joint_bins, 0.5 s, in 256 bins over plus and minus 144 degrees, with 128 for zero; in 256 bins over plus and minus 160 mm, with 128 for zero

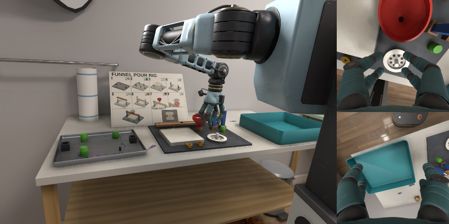R joints 109 54 -93 108 -75 98 146, 441 -208 289, 0 0 -100, 0 100 0, 112, tips 19 -66 131, 19 66 131, -19 66 131, -19 -66 131. L joints 89 47 -106 113 -97 76 12, 418 161 89, -1 1 -100, 57 -82 -2, 37, tips 18 27 131, 19 -27 131, -19 -27 131, -19 27 131. Torso joints 714. Base. Camera -390 389 338, 96 -4 -26, -3 -100 6

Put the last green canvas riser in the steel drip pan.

128 128 128 128 128 128 128 255 128 128 128 128 128 128 128 128 128 128 128 128 126 112 129 111 130 127 116 85 128 128 128 128 128 128 128 128 128 128 128 128 129 128 128 128
